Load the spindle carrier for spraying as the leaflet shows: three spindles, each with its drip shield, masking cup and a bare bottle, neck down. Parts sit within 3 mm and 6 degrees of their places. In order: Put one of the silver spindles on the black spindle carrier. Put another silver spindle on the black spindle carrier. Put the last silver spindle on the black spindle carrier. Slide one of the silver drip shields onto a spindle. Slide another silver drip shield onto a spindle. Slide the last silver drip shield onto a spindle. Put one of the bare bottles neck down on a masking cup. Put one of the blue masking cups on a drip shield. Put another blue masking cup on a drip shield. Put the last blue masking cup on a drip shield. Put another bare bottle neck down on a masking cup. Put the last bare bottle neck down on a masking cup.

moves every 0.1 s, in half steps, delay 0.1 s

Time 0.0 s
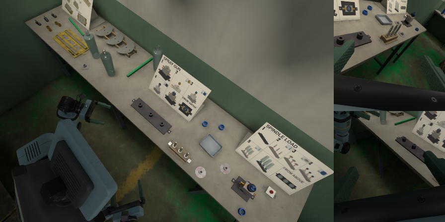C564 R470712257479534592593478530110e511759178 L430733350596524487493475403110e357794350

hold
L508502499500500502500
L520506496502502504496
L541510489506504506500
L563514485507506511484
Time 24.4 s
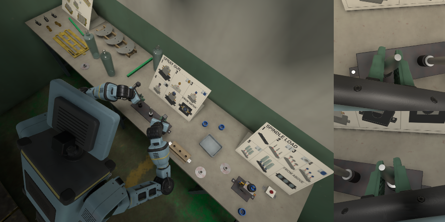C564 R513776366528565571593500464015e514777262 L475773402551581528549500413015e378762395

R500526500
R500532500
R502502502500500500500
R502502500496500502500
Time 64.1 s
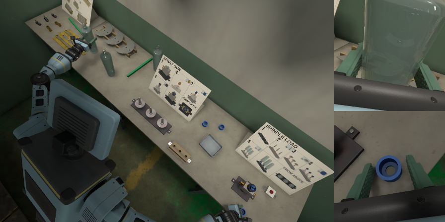C564 R636795225573567511515500401055e522746203 L368750522543500590590500457072e323736399

R500500498500500500460
R500500500500500500460
R500500498500500500490
R500500500500500500490
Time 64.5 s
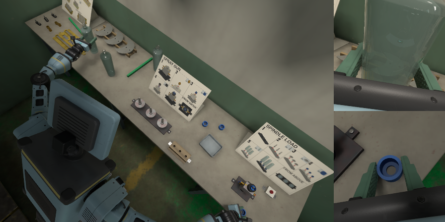C564 R636795225573567511515500401039e522746203 L368750522543500590590500457072e323736399

R500500500500500500490
R500500500
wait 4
R500492500
R498482502
R493466511500498500500
R488452525500496502500
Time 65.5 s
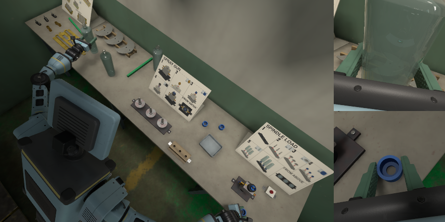C564 R636793226573567511515500401039e522745202 L368750522543500590590500457072e323736399

R479440540500494502500
R469434558500492502500
R462438573500490504500
R457444583500490504500
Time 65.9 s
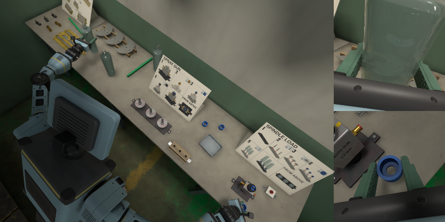C564 R631781235572568514519500402039e520740199 L368750522543500590590500457072e323736399

R453450589500490502500
R449454588500490502500
R447456588500488502500
R445458590500488502500
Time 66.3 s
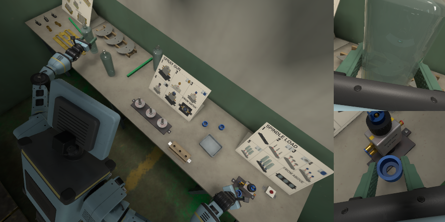C564 R621770253569570519526500403039e521738199 L368750522543500590590500457072e323736399

R443462590500488502500
R443462588500488502500
R439464587500488502500
R437464587500488502500e515500533
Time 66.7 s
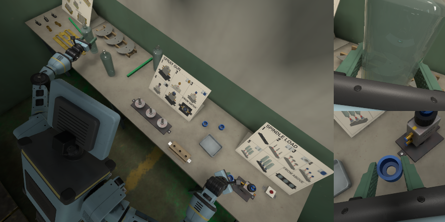C564 R608761273567571524535500406039e523739203 L368750522543500590590500457072e323736399

R435466585500488502500
R433466583500488502500
R431468581500486502500
R429470581500486500500
